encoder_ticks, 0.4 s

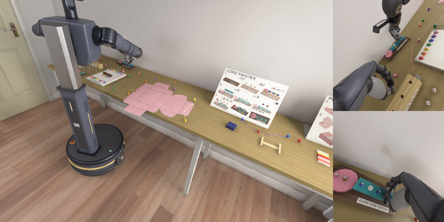R joints 58 20 -74 81 23 -92 95, 618 -127 58, 0 0 -100, 78 -62 1, 15, tips 15 33 123, 23 62 124, 5 63 124, -10 43 55, -22 42 51. L joints 69 57 -82 110 70 -48 10, 520 170 133, 1 0 -100, -70 71 -1, 19, tips 15 -30 125, 24 -63 125, 6 -64 126, -9 -41 62, -21 -39 57. Torso joints 731. Base. Camera -1022 -819 723, 80 12 -59, 20 -98 8
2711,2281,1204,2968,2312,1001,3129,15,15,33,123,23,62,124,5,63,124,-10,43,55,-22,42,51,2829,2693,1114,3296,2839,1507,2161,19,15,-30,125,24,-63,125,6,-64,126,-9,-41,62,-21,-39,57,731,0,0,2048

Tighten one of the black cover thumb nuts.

2711,2283,1205,2971,2315,998,3128,21,15,28,123,23,66,125,5,67,124,-10,44,55,-22,42,51,2830,2693,1114,3296,2839,1507,2162,4,15,-33,124,23,-62,124,6,-62,125,-10,-41,62,-21,-39,56,731,0,0,2048
